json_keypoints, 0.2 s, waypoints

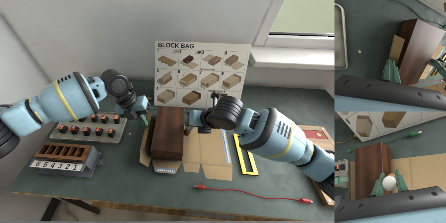R 532 -97 82, 45 30 -84, 8 -95 -30, 27. L 537 89 81, -4 -34 -94, -9 -94 34, 0. Base. Head 0 49. Camera 176 0 563, 66 0 -75, 0 -100 0
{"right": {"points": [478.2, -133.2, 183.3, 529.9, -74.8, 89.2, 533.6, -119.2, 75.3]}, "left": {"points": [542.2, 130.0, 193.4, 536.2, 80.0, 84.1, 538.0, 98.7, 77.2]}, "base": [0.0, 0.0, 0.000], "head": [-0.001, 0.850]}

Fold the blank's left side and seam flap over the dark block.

{"right": {"points": [477.3, -132.6, 183.9, 530.4, -87.5, 85.7, 531.9, -107.0, 79.7]}, "left": {"points": [541.2, 109.6, 199.2, 534.1, 59.5, 90.0, 536.1, 78.2, 83.1]}}
